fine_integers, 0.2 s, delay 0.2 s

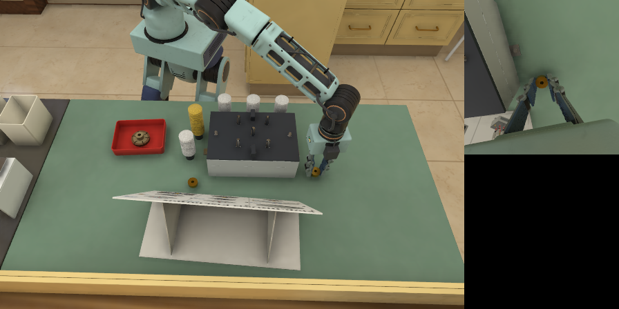R 284 616 34, 1 1 -100, -45 89 0, 27. Camera 838 583 858, -51 -22 -83, -39 92 0
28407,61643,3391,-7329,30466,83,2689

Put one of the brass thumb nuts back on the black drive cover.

25974,59877,7507,-19030,24945,67,1548
